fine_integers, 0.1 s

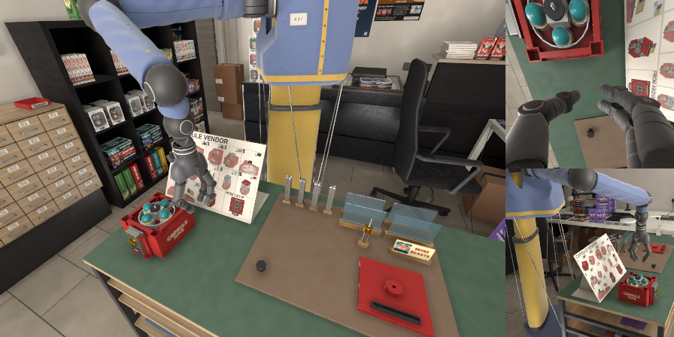R 705 -410 172, -1 1 -100, -81 58 1, 31, tips 0 -27 177, 15 26 178, -15 26 178. Base. Camera 1244 -208 650, -84 -4 -55, -3 100 -2
70507,-40998,17211,14358,-27913,-123,3091,0,-2735,17671,1517,2598,17762,-1517,2614,17838,0,0,0

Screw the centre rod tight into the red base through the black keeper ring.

70809,-34724,17342,16148,-26904,-140,3095,0,-2727,17678,1517,2612,17756,-1517,2589,17848,-2,4,0
